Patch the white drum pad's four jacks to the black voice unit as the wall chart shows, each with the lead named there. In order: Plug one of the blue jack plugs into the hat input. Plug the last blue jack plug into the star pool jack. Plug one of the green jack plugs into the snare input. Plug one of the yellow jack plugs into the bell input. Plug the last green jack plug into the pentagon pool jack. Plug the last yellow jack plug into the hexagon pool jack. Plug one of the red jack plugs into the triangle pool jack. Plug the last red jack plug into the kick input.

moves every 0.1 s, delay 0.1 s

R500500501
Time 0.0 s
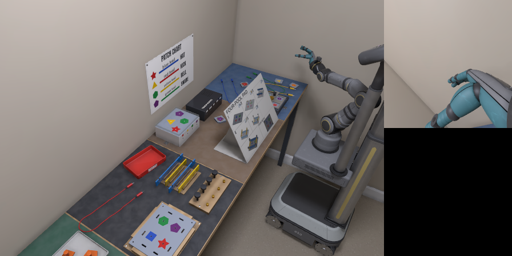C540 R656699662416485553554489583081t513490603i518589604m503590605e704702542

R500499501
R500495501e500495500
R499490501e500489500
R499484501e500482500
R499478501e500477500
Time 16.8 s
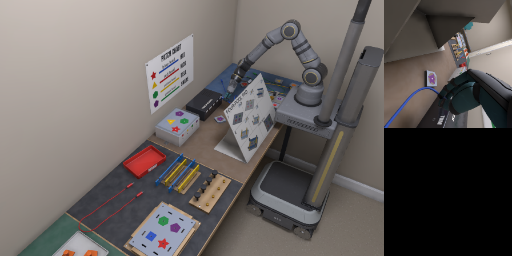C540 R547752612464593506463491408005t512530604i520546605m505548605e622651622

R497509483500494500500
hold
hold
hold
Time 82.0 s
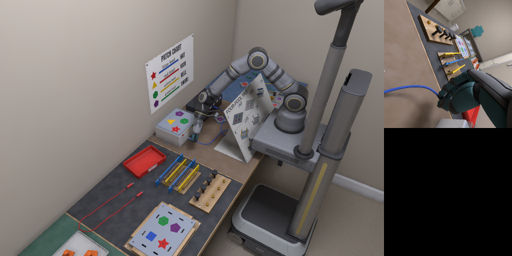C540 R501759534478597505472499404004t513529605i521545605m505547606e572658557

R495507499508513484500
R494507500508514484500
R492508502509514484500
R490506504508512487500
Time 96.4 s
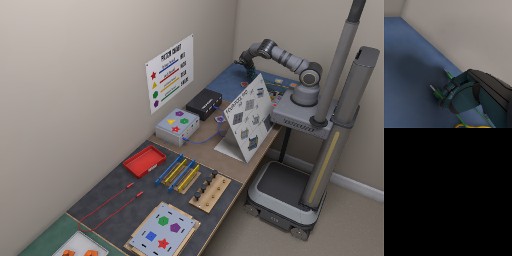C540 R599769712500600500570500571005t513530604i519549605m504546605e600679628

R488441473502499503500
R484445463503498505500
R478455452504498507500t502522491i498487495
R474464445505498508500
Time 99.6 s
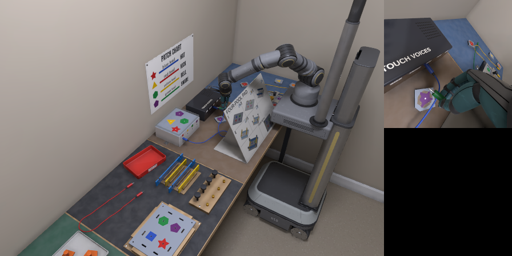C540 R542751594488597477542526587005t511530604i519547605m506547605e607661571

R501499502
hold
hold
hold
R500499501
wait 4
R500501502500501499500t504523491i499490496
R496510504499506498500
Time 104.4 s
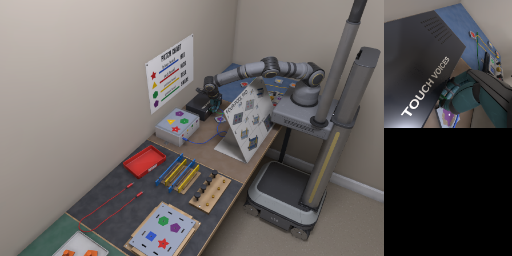C540 R530763602488597477562525574005t510530604i520548605m505548605e593681580

hold
R500499502
R503500499
R504500499
R503500499i497489496
hold
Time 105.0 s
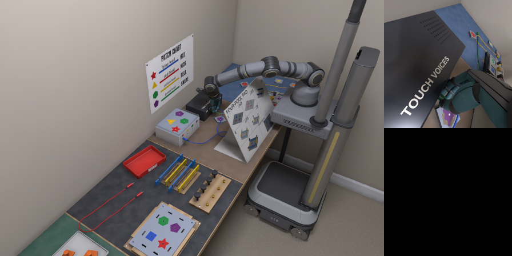C540 R530763602487597478562526574005t511530604i520548605m505547605e593680580

hold
hold
R501500501t502512496i499494498m500495498
R500500501t499500500i501500500m500499500
Rt500499500i500501500m500501500
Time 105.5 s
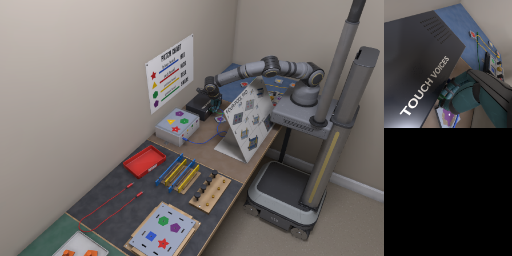C540 R530763602487597478562526574005t511530604i519548605m505547605e594679579

Rt500499500i500502500m500502500
Rt500499500i499502500m500502500
R500499501i500502500m500502500
Rt500499500
hold
R502490501t501495500i500504500m500504500
R506472501i500505500m500505500
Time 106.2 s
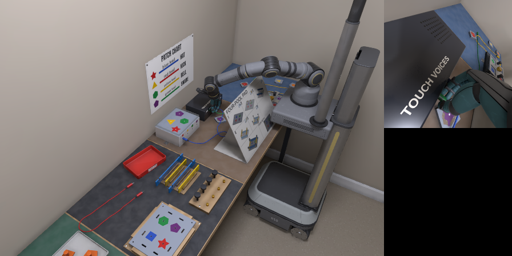C540 R530763602487597478562526574012t511527605i520551606m505551605e593680580

R514458509
R523452522500498501500
R532458538500498502500t501500500
R538468550500497503500t501500500
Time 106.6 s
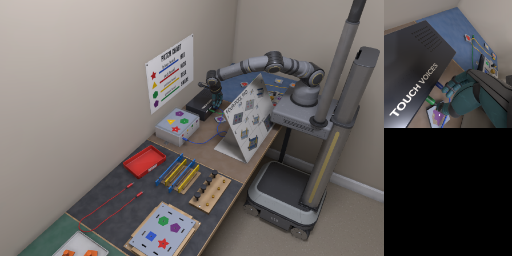C540 R532754603487597478562526574020t512523605i520556606m505555605e597671579

R542480557500497503500
R543489562500496503500
R543494564500496503500
R542497564501496503500
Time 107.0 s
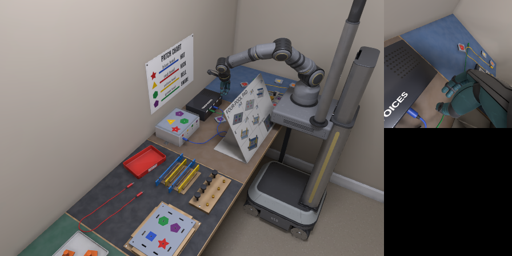C540 R545744621483596477558528577021t513523605i520556606m505556605e605657583

R542498565501496503500
R542499564501496503500
R543499564501496503500
R544500562501497503500
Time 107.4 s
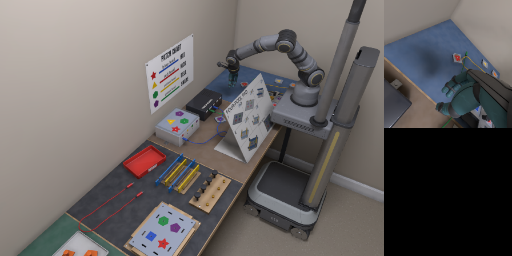C540 R558743642481595477553530579021t513523605i520556606m505556605e610651590

R548500559502496502500
R552501556502496502500
R557501550503496501500
R561502544503496501500
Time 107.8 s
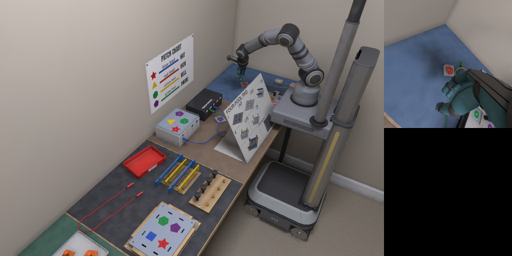C540 R573744661479595477549530582021t513523605i520556606m505556605e614647599

R565503537503496500500
R569504530504495499500
R571505522504495497500
R573506515505495496500
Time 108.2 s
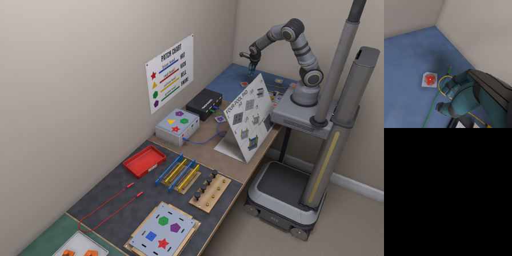C540 R593744674480596479544528585021t513523605i520556606m505556605e621644605

R573507511505495496500
R574507508505496496500
R574507507505496496500
R574507506505496496500
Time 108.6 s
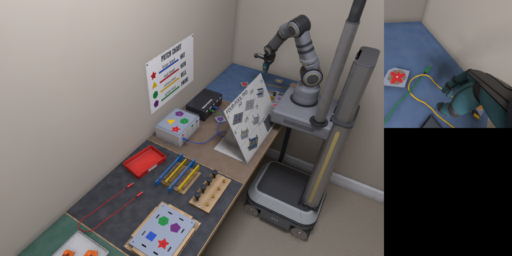C540 R614746678484597483541523588021t513523605i520556606m505556605e628640608

R574507505505495495500
R575507505505495495500
R570507505504495495500
R563506505504496496500
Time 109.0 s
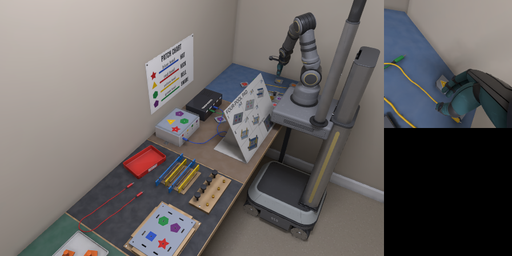C540 R641749681489599488537515592021t513523605i520556606m505556605e636638611

R548505504503497497500
R529502503
hold
R504500501
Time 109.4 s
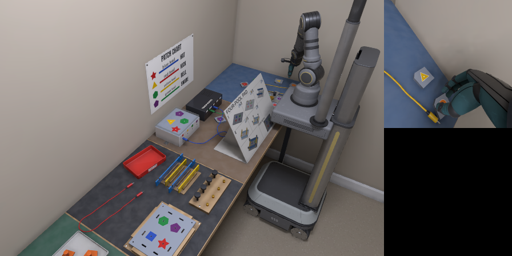C540 R658751682493599491534511594021t513523605i520556606m505556605e643638616

hold
hold
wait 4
R499501500
hold
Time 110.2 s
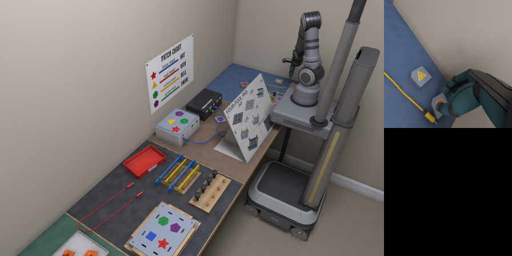C540 R659751682494599492533510594021t513523605i520556606m505556605e644638616

hold
hold
hold
R493515498501507498500i500499500
R487530497504513496500
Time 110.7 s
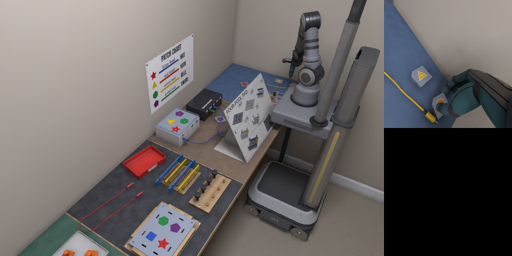C540 R659751682494599491533510594021t513523605i520556606m505556605e643638616

R482543497506517493500
R482547498507517493500
R487543499506513495500
R493536499504508497500
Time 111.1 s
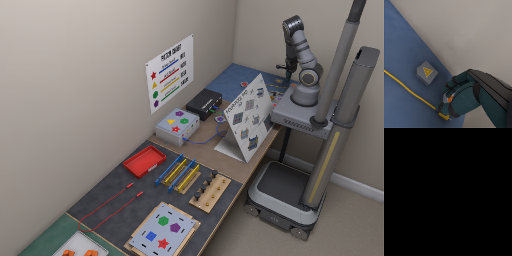C540 R654762681498600496548504588020t513523605i520555606m505556605e622649623

R497524499
hold
R499505500500501500500
Rt500503500i500497500m500497500
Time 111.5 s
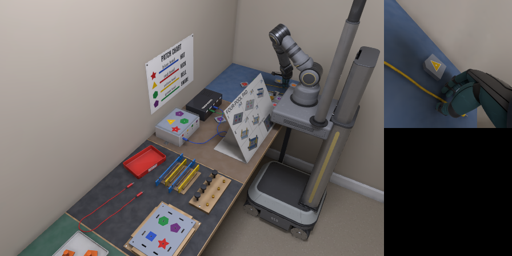C540 R652772681500600500554500584020t513523605i520555606m505556605e611659626

Rt500506500i500494500m500495500
Rm500495500
Rt500506500i500493500m500495500
Rt500507500i500494500m500495500
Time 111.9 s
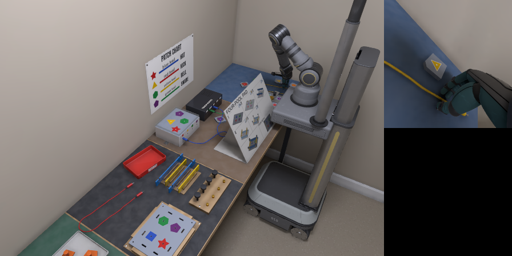C540 R652772681500600500555500584015t512524605i520552606m505552605e611659626

Rt501508499i500494500m500495500
Rt501509499i500494499m500495500
Rt501510499i500493499m500495500
R499501501i500494498m500495500
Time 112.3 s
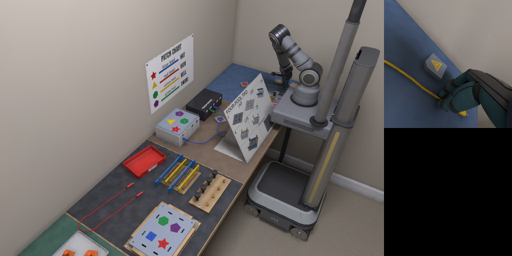C540 R652772681500600500555500584004t512529605i520544606m505546605e611659626

R492501503500499500500t500509499m500494500
R483501506500498500500t500510498
R475501508500497500500t502513496m499496497
R470501509500497500500t502519493i498495498m499494495
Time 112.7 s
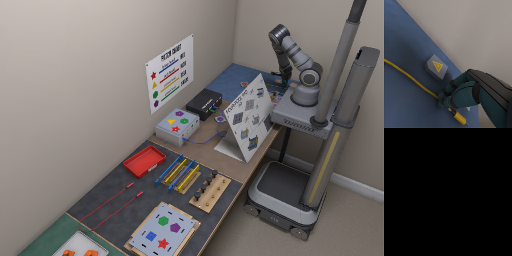C540 R650772681500600500554500584000t512532606i520539604m506542606e611659625

R469501509500496500500t503523491i497493497m499491494
R468501509500496500500m499490495
R468501509500496500500
R467501509500497500500
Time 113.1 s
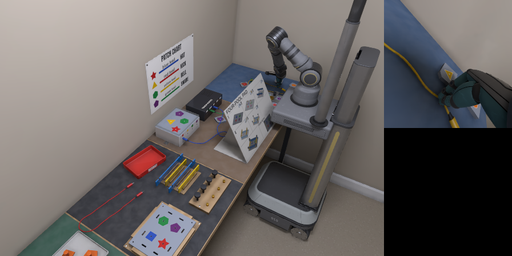C540 R641772684500600500551500586000t512534606i520539604m507543606e607661621

R468501510500497500500
R471501509500497500500t503521492i498495498m498491495
R479501506t502514495i499499500m498495497
R488501504t501502498i501508502m499503499
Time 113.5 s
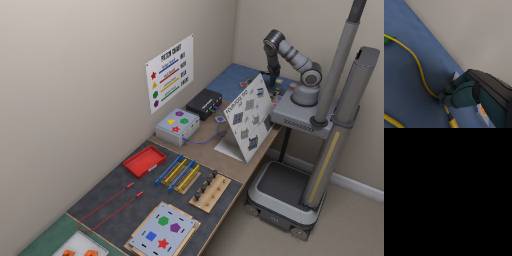C540 R632772687500600500548500588000t512534606i519538604m507543606e603663618

R494501502500499500500t501494499i501512502m499508500
Rt501492499i502513501m500508500
Ri502515500m500507500
Rt501496500i502517500m500503500
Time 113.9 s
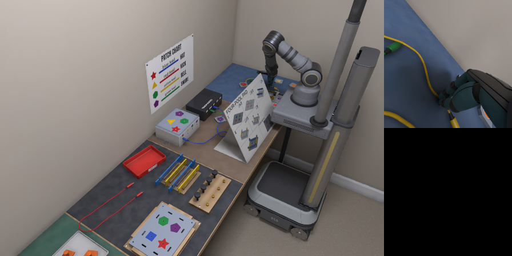C540 R629772687500600500547500588002t512530604i519540605m506549605e603664617

Rt500499500i501514499
R500498501t501497500i500504500m500502500
R502487500t501494500i500501501m500504500
R505474500499499502500
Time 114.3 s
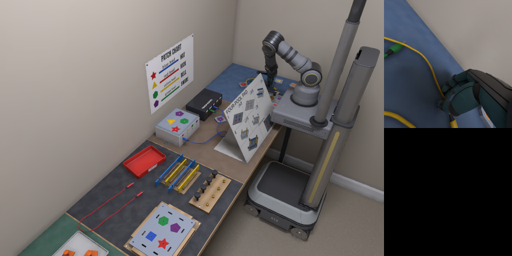C540 R629772687500600500547500588016t512527604i520557604m506552605e603664617

R513463499497499504500t500497500
R519459498496498506500
R523463498495497507500t500501500
R522470498495497506500i500499500
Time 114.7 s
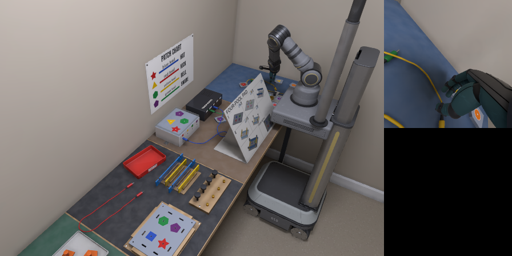C540 R632762687497600498546503589022t513522604i520557606m506556605e611654615

R515481499497498504500
R508489500
R503496500
hold
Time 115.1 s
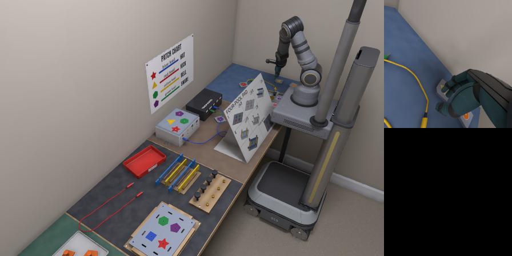C540 R637754686492599494543509590021t513523604i520556606m506556605e623645616

hold
hold
R499504497499512499500
R499508494499523497500
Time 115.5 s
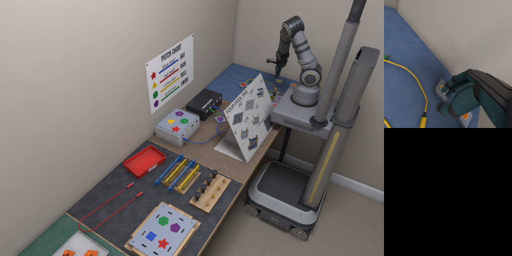C540 R637754686492599494543509590021t513523604i520556606m506556605e623645616

R497511492499532496500
R497511492500536495500
R498511491500537495500
R498512491501537495500
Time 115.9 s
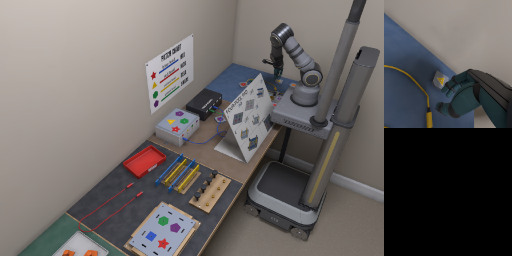C540 R637758684494600495571508570021t513523604i520556606m506556605e611653612

R498513491501537495500
R498515491501537496500
R498518490501538496500
R499522491501536497500
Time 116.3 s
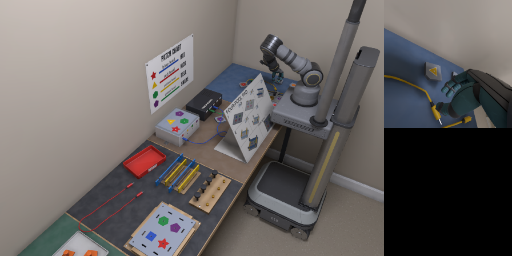C540 R637762681497600498593503535021t513523604i520556606m506556605e599665609

R499527493501529497500
R499528495500519498500t500502500i500496500m500497500
R500522497500510499500t500504500i500494500m500495500
Ri500494500m500495500
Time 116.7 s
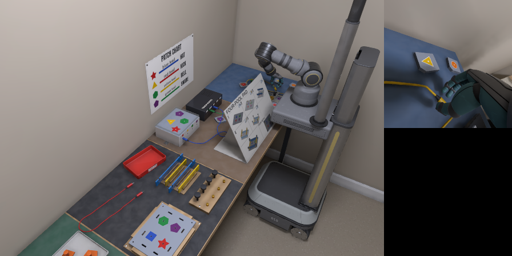C540 R636770679500600500600500506018t513524604i520554606m506555605e594676613

Rt499504500i500494500m500495500
Rt499504500i500494500m500495500
Ri499493499m500495500
Rt500499500i499493499m500499500
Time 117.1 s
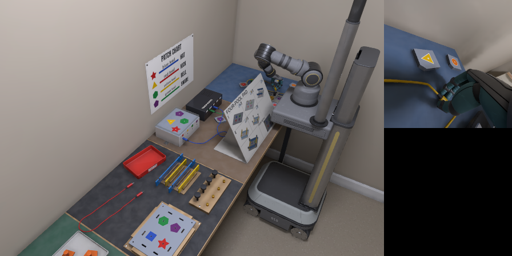C540 R637772678500600500600500503009t513527604i521549606m506550606e594678614

Rt501508498i498494498m499496498
Rt502517494i498492497m499493496
Rt503524490i497490494m499490494
Rt502522491i497489495
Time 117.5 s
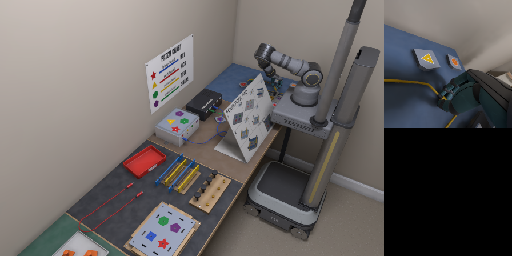C540 R637772678500600500600500503006t513529604i520547606m505548605e594678614

Ri497487495m499489495
hold
Rm500489495
hold
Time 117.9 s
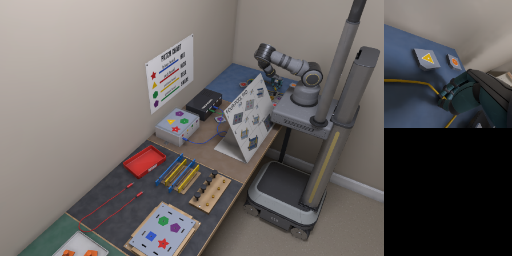C540 R637772678500600500600500503005t513529604i520546606m504547605e594678614

Rt503522491m500489495
hold
R499494501
R499481501
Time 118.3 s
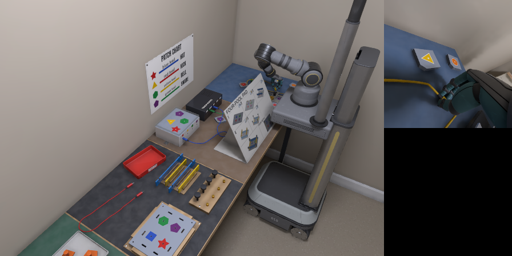C540 R637772678500600500600500503005t513529604i520546606m504547605e594678614

R496464504500494500500
R490448509500485500500
R483442514499475499500
R478445519499467499500
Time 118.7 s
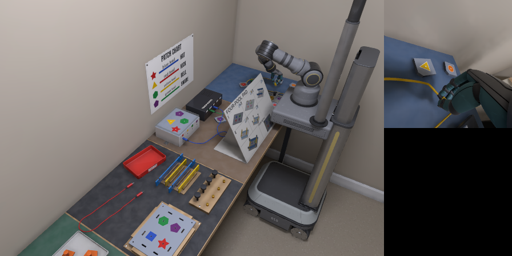C540 R635760680500600500599500512005t513529604i520546606m504547605e595673610

R475453522499462499500
R474460523499460499500
R473466523499459499500
R473469524499458499500
